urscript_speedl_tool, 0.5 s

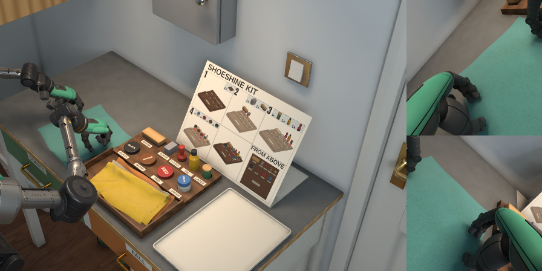R -349 1150 1309, 0 100 1, 70 -1 71, 34, tips 15 22 124, 24 71 126, 6 71 125, -10 40 66, -21 39 59. L -470 1151 1467, -1 100 -1, -88 -2 -47, 34, tips 15 -22 124, 24 -71 126, 7 -71 125, -10 -40 66, -21 -39 59. Base. Camera 1172, 0 65 76, 100 -1 0

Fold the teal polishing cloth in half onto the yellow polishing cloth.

speedl(in_tool([0.000, 0.001, 0.019, 0.00, 0.00, 0.00]), a=5) # right
rq_move(166) # right
set_thumb([0.000, 0.000, 0.000]) # right
set_index([0.000, 0.000, 0.000]) # right
set_middle([0.000, 0.000, 0.000]) # right
set_ring([0.000, 0.000, 0.000]) # right
set_little([0.000, 0.000, 0.000]) # right
speedl(in_tool([0.002, 0.000, 0.018, 0.00, 0.00, 0.00]), a=5) # left
rq_move(166) # left
set_thumb([0.000, 0.000, 0.000]) # left
set_index([0.000, 0.000, 0.000]) # left
set_middle([0.000, 0.000, 0.000]) # left
set_ring([0.000, 0.000, 0.000]) # left
set_little([0.000, 0.000, 0.000]) # left
set_base([0.000, 0.000, 0.000])
